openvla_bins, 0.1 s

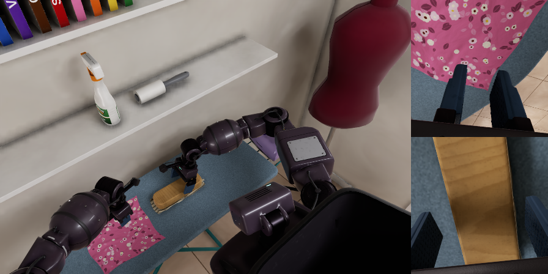R -99 187 1260, -25 80 55, -58 -58 57, 90. L -291 280 1056, 2 69 73, 75 47 -46, 28. Camera 1984, -2 -69 -72

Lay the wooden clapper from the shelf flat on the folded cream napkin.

142 119 125 128 128 128 244 128 128 128 128 128 128 76
